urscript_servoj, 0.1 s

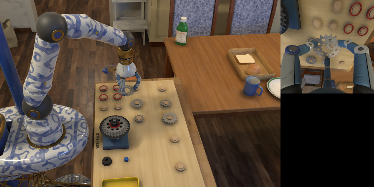R joints 6 14 36 113 -10 55 -34, 414 168 154, 1 1 -100, 37 93 1, 61, tips 0 -37 147, 34 20 147, -33 20 147. Torso joints 528. Base. Camera 353 -826 995, 9 75 -66, 99 -11 1
servoj([0.1121, 0.2448, 0.6313, 1.9759, -0.1719, 0.9664, -0.5902])
rq_move(146)
set_thumb([0.000, -0.037, 0.147])
set_index([0.034, 0.020, 0.147])
set_middle([-0.033, 0.020, 0.147])
set_torso([0.528])
set_base([0.000, 0.000, 0.0000])

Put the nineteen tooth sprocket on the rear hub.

servoj([0.2339, 0.1127, 0.6136, 2.0603, -0.0770, 0.9926, -0.7734])
rq_move(173)
set_thumb([0.000, -0.021, 0.142])
set_index([0.015, 0.009, 0.140])
set_middle([-0.015, 0.008, 0.140])
